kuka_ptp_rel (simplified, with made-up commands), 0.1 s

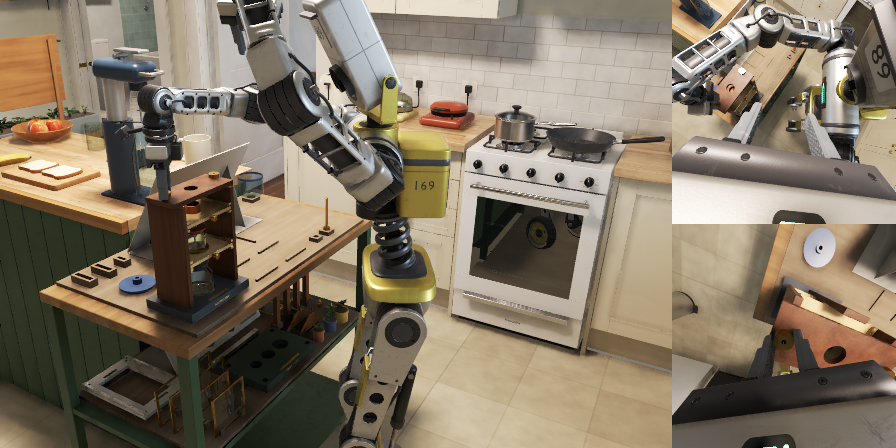R joints 104 -8 -88 44 -80 99 48, 519 58 328, 1 1 -100, 9 -100 0, 27. L joints 139 39 -74 77 151 -107 -23, 284 120 656, -7 -57 -82, -99 13 0, 60. Torso joints 480. Base. Camera 130 1378 804, 0 -92 -38, -100 0 1

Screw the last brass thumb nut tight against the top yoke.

R: PTP_REL {A1 0.07, A2 -0.01, A3 -0.13, A4 -0.01, A5 0.17, A6 -0.04, A7 3.86}
R: GRIP(18.3)
